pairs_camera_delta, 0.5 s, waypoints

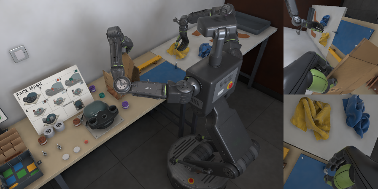R 277 -364 1753, -48 81 33, 72 14 68, 16, tips 15 31 125, 21 62 126, 4 62 126, -12 63 122, -28 65 109. L -110 -266 1422, -30 43 85, -86 27 -44, 3, tips 15 -36 125, 22 -54 126, 4 -55 125, -13 -55 121, -28 -50 109. Base. Camera 1128, -7 -73 -69

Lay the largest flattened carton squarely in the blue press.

R: position x=+0 y=+0 z=+0 rotation rx=+0.0 ry=+0.0 rz=-0.1 grip=-1 thumb thumb_x=+0 thumb_y=+0 thumb_z=+0 index index_x=+0 index_y=+0 index_z=+0 middle middle_x=+0 middle_y=+0 middle_z=-1 ring ring_x=+0 ring_y=+0 ring_z=+0 little little_x=+0 little_y=+0 little_z=+0 | L: position x=+89 y=-30 z=-68 rotation rx=+0.5 ry=+0.8 rz=+19.4 grip=-3 thumb thumb_x=+2 thumb_y=-21 thumb_z=-8 index index_x=-2 index_y=+14 index_z=-6 middle middle_x=+0 middle_y=+5 middle_z=-2 ring ring_x=+0 ring_y=+1 ring_z=-1 little little_x=+0 little_y=+0 little_z=+0
